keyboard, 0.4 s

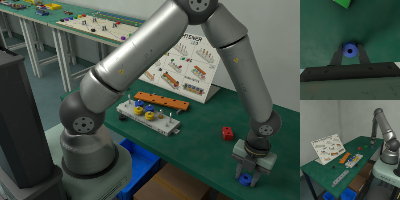R 310 612 503, 0 100 0, 78 0 -62, 37. Base. Camera 627, 1 54 84, 100 -1 0

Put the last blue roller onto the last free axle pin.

> a18 r44 w21 x10
